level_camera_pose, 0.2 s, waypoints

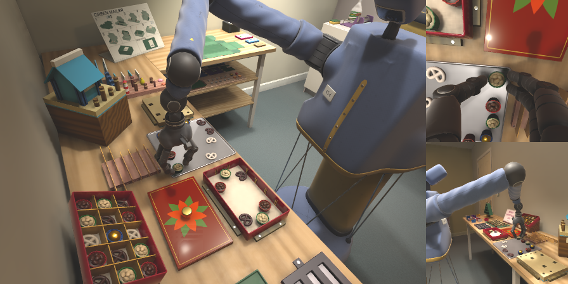R -95 637 618, 0 100 1, -85 0 -53, 39, tips 0 -31 176, 15 30 178, -15 31 178. Base. Camera 674, 3 65 76, 100 -5 0
R476659405500600501415500447039t500500500i500500500m500500500 B500500500

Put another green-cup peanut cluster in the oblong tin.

R476661405500600500415500447039
